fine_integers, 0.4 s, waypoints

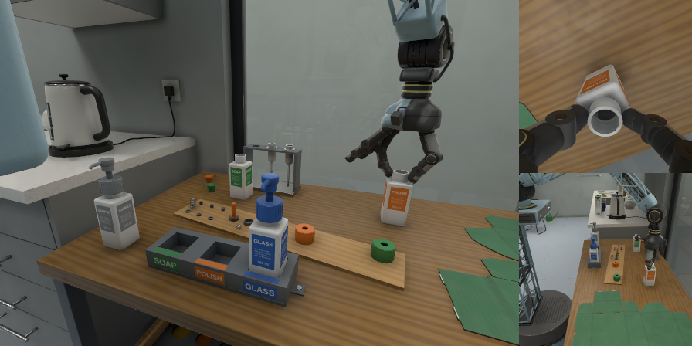R 822 -314 139, 1 0 -100, 50 87 0, 34, tips 0 -30 175, 30 125 157, 0 27 178, -30 124 158. Base. Camera 130 -193 339, 89 33 -32, 35 -94 0
82156,-31423,13947,8124,30295,36,3373,0,-2991,17541,3034,12478,15682,0,2711,17772,-3034,12386,15782,0,0,0

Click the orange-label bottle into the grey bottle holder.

80390,-29488,18099,8140,30346,-143,1503,0,-1323,16968,3034,11777,16282,0,185,16804,-3034,11785,16283,15,0,1
